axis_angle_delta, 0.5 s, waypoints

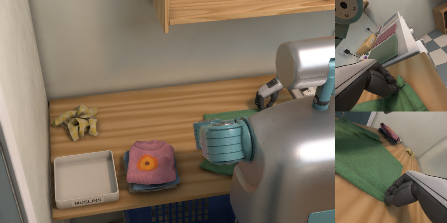R 577 -113 16, 0 0 -100, 4 100 0, 0, tips 15 40 125, 22 52 126, 2 48 124. L 325 -174 16, 0 0 -100, -46 89 -1, 0, tips 15 -36 125, 22 -50 125, 3 -48 126. Base. Camera -791 575 1234, 75 -16 -64, -20 -98 1

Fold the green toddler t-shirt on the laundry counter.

right position: -0.1 0.5 2.0; rotation: -1.00 0.05 0.07 4.7; thumb: 0.5 3.6 -1.9; index: -0.3 -2.4 -1.2; middle: 0.3 -0.8 -0.5
left position: -0.1 2.5 4.3; rotation: -0.74 -0.27 -0.62 10.3; thumb: 0.5 -3.7 -1.8; index: -0.4 2.4 -1.3; middle: 0.2 1.2 -0.7
base: 0.0 0.0 0.0
